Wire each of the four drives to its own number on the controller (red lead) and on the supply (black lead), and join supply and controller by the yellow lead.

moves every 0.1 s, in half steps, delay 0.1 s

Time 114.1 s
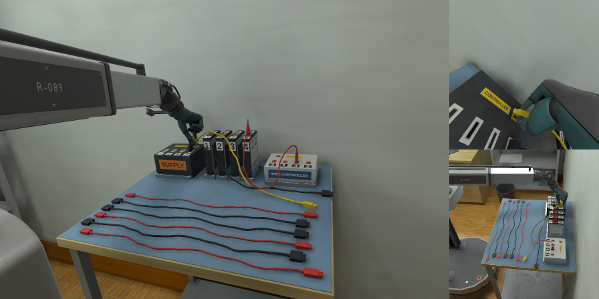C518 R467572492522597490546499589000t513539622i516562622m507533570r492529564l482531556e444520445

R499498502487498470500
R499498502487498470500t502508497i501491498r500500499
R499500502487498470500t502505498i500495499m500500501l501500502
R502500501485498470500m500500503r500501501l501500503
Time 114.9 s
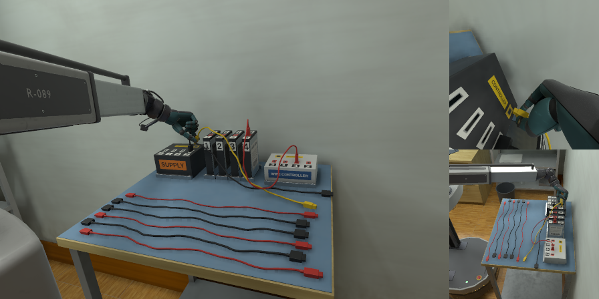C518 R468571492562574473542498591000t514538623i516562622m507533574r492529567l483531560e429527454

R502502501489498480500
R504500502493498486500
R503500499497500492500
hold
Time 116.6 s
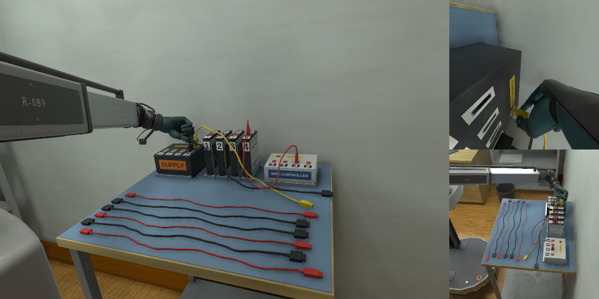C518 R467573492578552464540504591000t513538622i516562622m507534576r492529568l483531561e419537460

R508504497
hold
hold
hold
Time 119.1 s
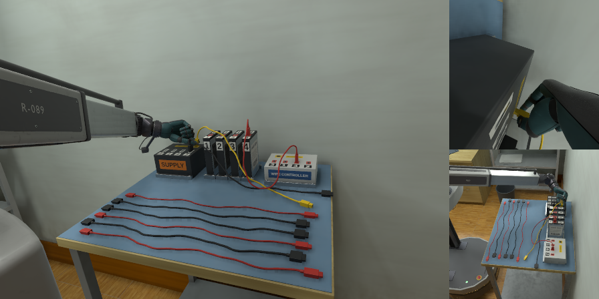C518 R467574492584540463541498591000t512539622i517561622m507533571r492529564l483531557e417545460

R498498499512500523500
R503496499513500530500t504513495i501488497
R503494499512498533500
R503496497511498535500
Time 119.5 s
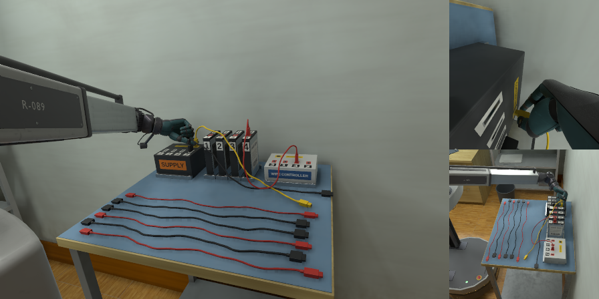C518 R467575492578553467541497591000t511539622i516561622m507533571r492529564l483531557e419540458

R505496498512500533500t504512495i501489497m500500499
R505496498512500533500i502489497
R505496498512498533500t505513495i502488497
R505496498512498533500
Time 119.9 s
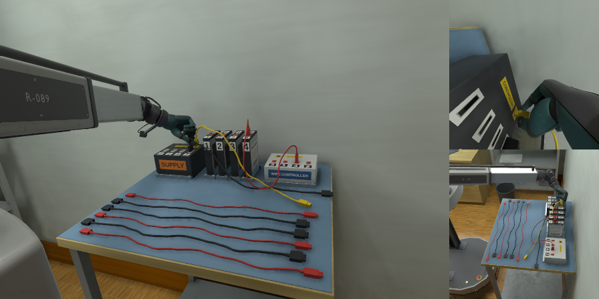C518 R467574492562573473541499591000t511539622i516562622m507533570r492529564l483531557e427531454

R504496500512498533500t505511496i502488497
R507498499512498533500t504507498i501492498
R507498499512500533500t503505499i500495499m500500502l501500502
R507498499512500533500i501494498m500500503r500500501l501500503
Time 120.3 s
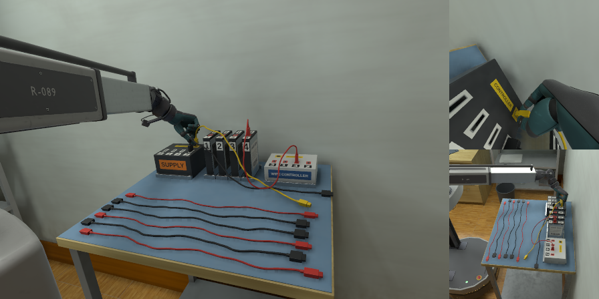C518 R467574492539590482539501592000t512539622i516562622m507533570r492529564l483531557e439523449

R507498499512498533500t504507498i501495499m500500503
R507500499513498532500m500500503r499501502l501501503
R505500498511500531500t503507497l501501503
Rt503508497i501494499m500500502
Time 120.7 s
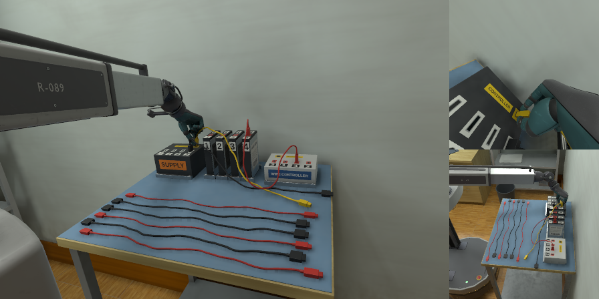C518 R467574492519598490538502592000t513538622i516562622m507533573r492529566l483531559e447520445

R502502501498500499500t503509496i501492498m500500501r500500499l501500501
R502502501497500492500t503510497i501490498m500500499r500500497l501500499
R500502500498500495500t503511496i501489498m500500498r500500496l501500498
Rt503513495i502488497m500500497
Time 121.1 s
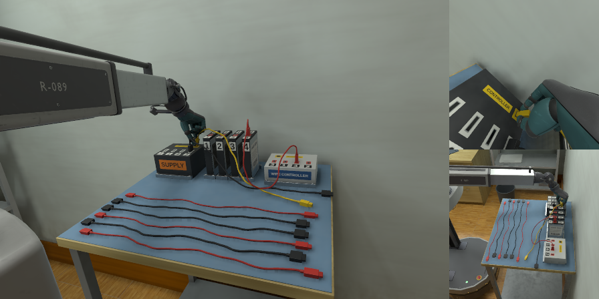C518 R468574492515598491538503592000t513539622i516563622m507533573r492530566l483531559e449520445

Rt503514495i502487497r500499497l501500499
hold
Rm500500499
hold
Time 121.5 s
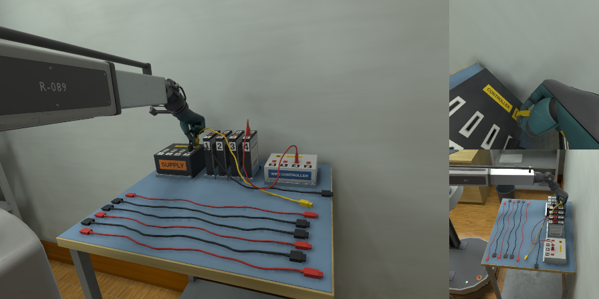C518 R468574492516598490538503592000t513539622i516562622m507533571r492529564l483531557e449520445

hold
hold
hold
hold
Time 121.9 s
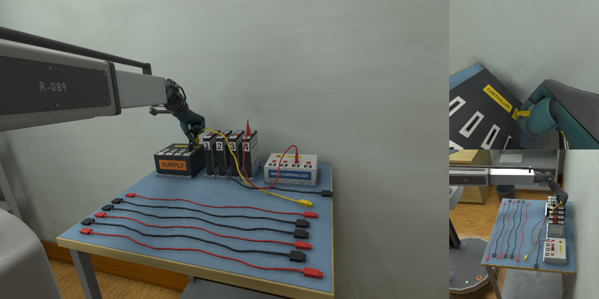C518 R468574492516598490538503592000t513539622i516562622m507533571r492529564l483531557e449520445

R497502501503502499500t504519492i503483495
R496502500505504498500t506529486i505473490m500500501r499501500l501500502
R498504499505504498500t507535480i506466485l501500501
R500508500504502500500t508535479i507465484r499500499
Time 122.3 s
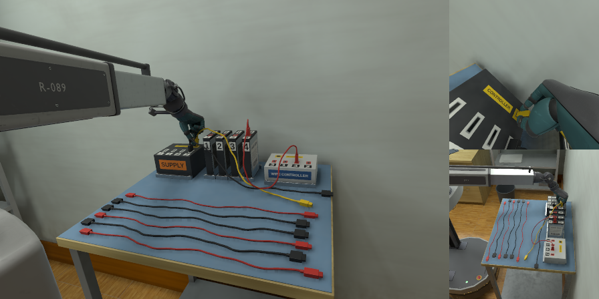C518 R467574492517598492540500592000t513540622i516561622m507533571r492529564l483531557e448521444

R499514502504504500500m500499499
R499520502503506499500
R500524500503506499500r500500499l501500500
R502530501503506499500
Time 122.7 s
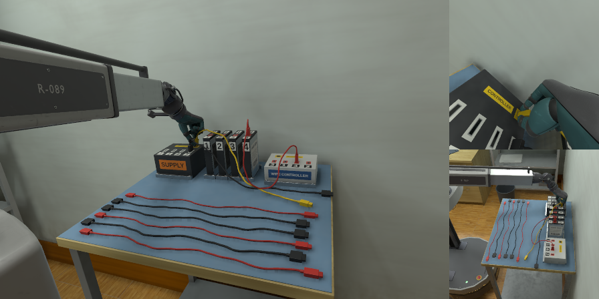C518 R467575492517598495543497590000t512541622i516562622m507533571r492529564l483531557e447522443

R502532501502504501500
R502532501
R504532502
hold
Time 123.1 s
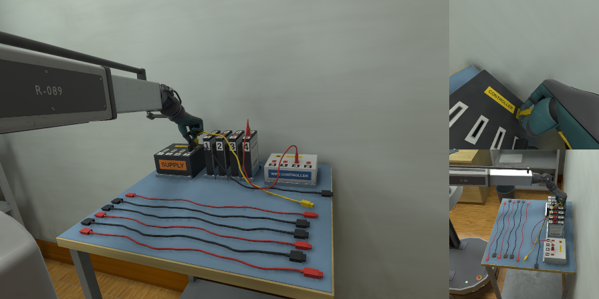C518 R466576492518598496545495589000t510542620i516563622m507532570r492529564l483530557e445524443

R506532502
hold
hold
hold
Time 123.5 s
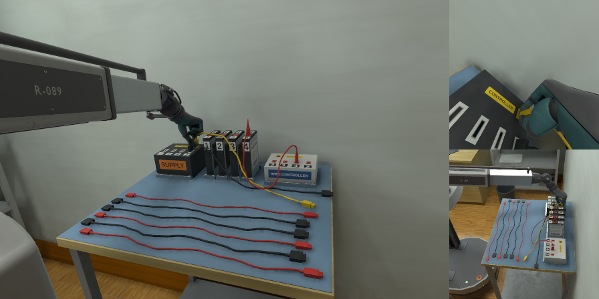C518 R466576492518598496545495589000t510542620i516563622m507532570r492529564l483530557e445524443

R506520502497496503500t510531482l500500501
R506512502494490504500t508521490i505474491m500500503r499500503l500500502
R506510502t505501498i501492498m499502510r499501510l500501508
R504508500497496501500t504488501i500503500m499503511r499501508l500501509
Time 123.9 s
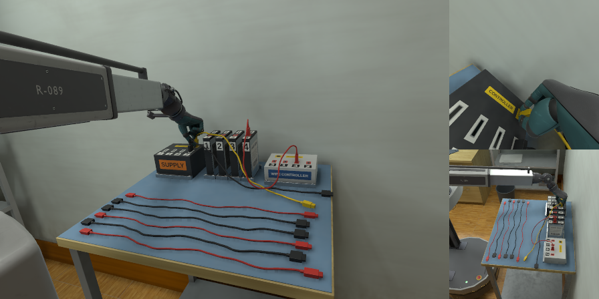C518 R466576492517598494542498591000t511541621i516562622m507532571r492529564l482530557e447523444

R503504499497496501500t504487501i500505500m500502508r500501506
R503494499497496503500t504487502r500501505
R504482500497496501500t503489502m500501504r500502506l501501502
R504472502499496497500t500497501i499501501r499502507l501501502
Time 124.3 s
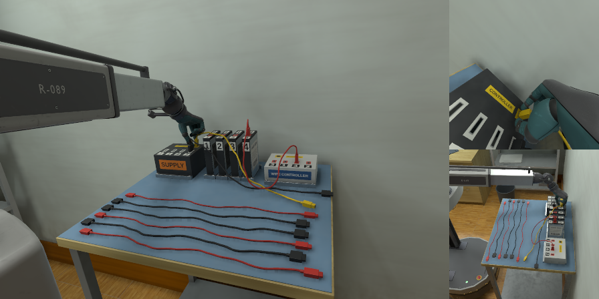C518 R467575492517598493539500592005t515530621i516566622m507535581r492530573l482531565e447521444

R504466502499494493500t499501500r499502508l500501505
R504468502499494493500t499503500m500501503r500500503
R504478502497496497500i500499500r500500499
R504492500498498499500
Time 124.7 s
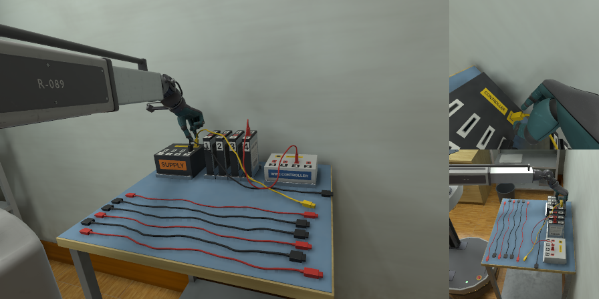C518 R467568492521597492535500593009t515528622i515567623m506536585r491532581l482532570e447515444

Rm500500501
R502500501
hold
hold
R507506499504500511500
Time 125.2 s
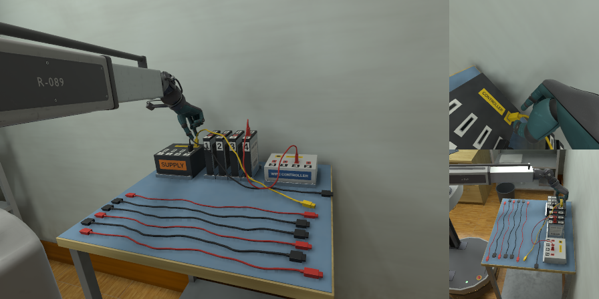C518 R467567492521597492535500594008t515528622i515567623m507536587r491532579l482532571e447515444

R510512498508500521500
R512514498509500524500
R512514498509500524500
R509516499510500528500
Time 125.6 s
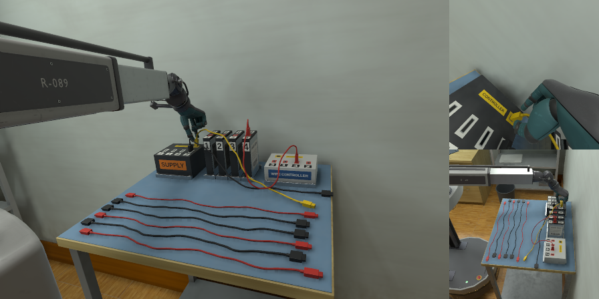C518 R468570492507600498535500594008t515528622i515567623m507536587r491532579l482532571e455517441

R509516499512500529500
R507510499507500518500r500499499
hold
R502502501501500503500
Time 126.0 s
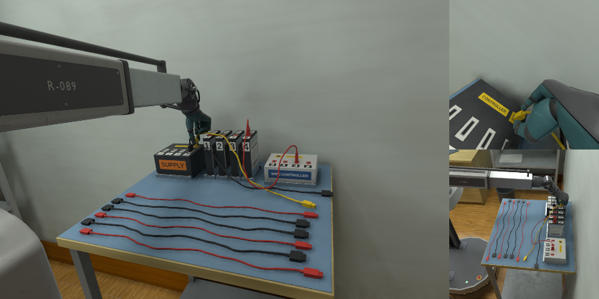C518 R469572492491600503535500594008t515528622i515567623m507536586r491532579l482532571e462519439

Rm499501502
Rr500500499
hold
Rt500504500i501497500m500501502
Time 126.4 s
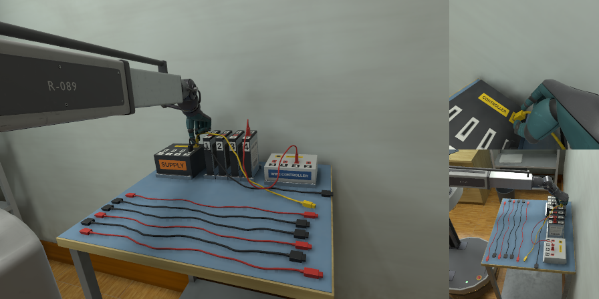C518 R469572492491599504535500594008t515528622i515567623m506536586r491531579l482532570e462519439

Rt500506499i501495499m500501501
Ri501495499
Rt500505500
Ri499502500
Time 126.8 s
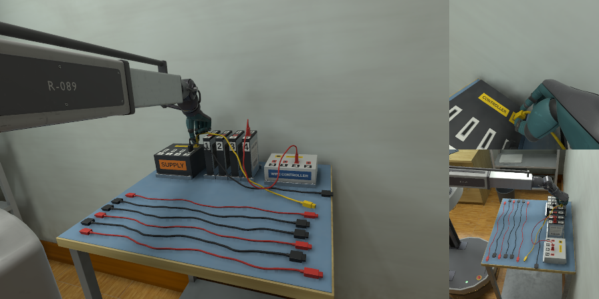C518 R469572492491599504535500594001t515533622i516562622m506536585r491531578l482532570e462519439

Rt499503501i499503501
Rt499499500i499503501
hold
Ri500498500
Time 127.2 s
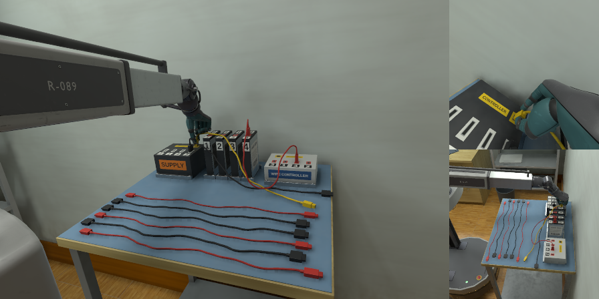C518 R469572492491599504535500594000t515535623i515565623m506536585r491531578l482532570e462519439

Rt500499500i500496500
Ri501495499
Ri501495499
Ri500499500
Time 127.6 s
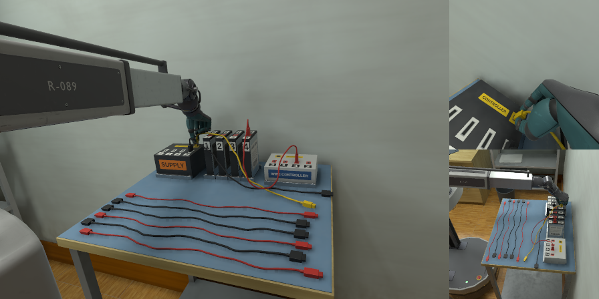C518 R469572492491599504535500594000t515534622i516561622m506536585r491531578l482532570e462519439

Rt502513495i502490497m501500500r500499498l501500499
Rt503527488i504475491m501499497r500499496l501499497
Rt506537478i507463481m500498496l502499496
Rm500498496r500499496l502499496
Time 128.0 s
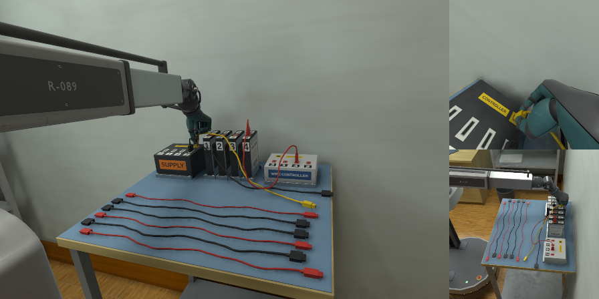C518 R469572492491599504535500594000t515537621i517559622m507535582r491531576l482531568e462520439

Ri506464481m500499496r500499496l502500496
Rt506536479m500499496r500499496l501500496
R500502500i507463480m500499496r500499496l501499496
R500504500t506537478m500499496r500499496l501499496
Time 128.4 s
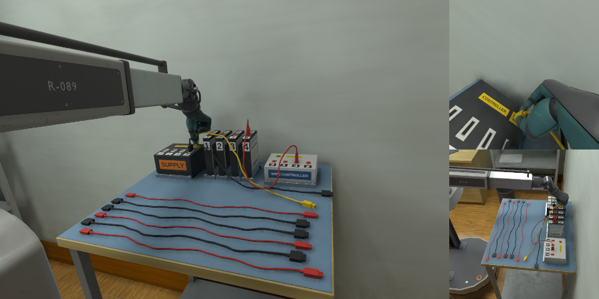C518 R469572492491599504535500594000t515537621i517559622m507534578r491530572l483531563e462519439

R500506500m500499496r500499496l501500496
R500510500m500499496r500499496
R498516499501500498500m500499496r500500496
R496522498501502498500m500500496r500500496l500501499
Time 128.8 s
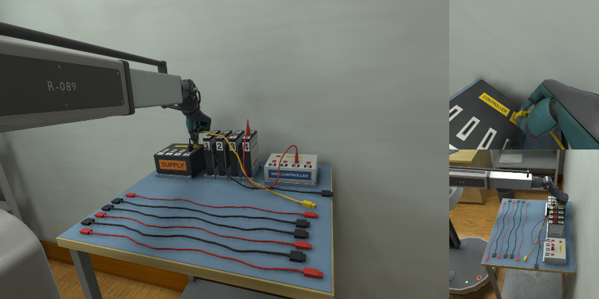C518 R469572492491599504535499594000t515538621i517559622m507533573r492528568l484530558e462520439

R498526499500502500500
R500528500500500500500
R502530501500500500500r500500497
R503526499
